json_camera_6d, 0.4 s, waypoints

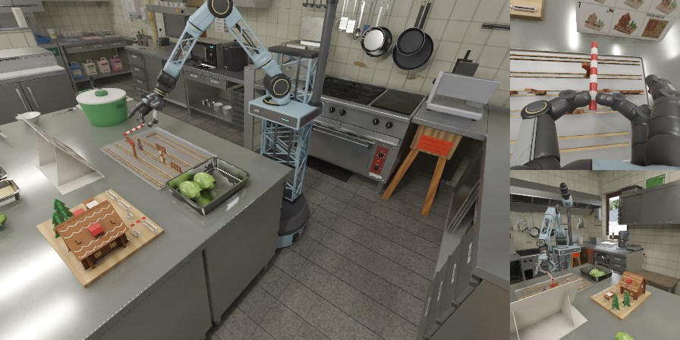R -613 -254 1420, -50 86 12, -74 -49 47, 6, tips 0 -18 158, 30 95 176, 0 11 160, -30 101 174. Base. Camera 794, 3 -82 -57
{"arm": {"position": [-0.613, -0.254, 1.420], "rotation": [-0.459, -0.147, -0.876, -0.735, -0.490, 0.468], "gripper": 0.006, "thumb": [0.000, -0.018, 0.158], "index": [0.030, 0.095, 0.176], "middle": [0.000, 0.011, 0.160], "ring": [-0.030, 0.101, 0.174]}, "base": [0.000, 0.000, 0.000]}

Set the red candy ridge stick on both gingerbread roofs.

{"arm": {"position": [-0.594, -0.176, 1.280], "rotation": [-0.427, -0.177, -0.887, -0.745, -0.488, 0.456], "gripper": 0.000, "thumb": [0.000, -0.011, 0.154], "index": [0.030, 0.094, 0.176], "middle": [0.000, 0.001, 0.154], "ring": [-0.030, 0.101, 0.174]}, "base": [0.000, 0.000, 0.000]}
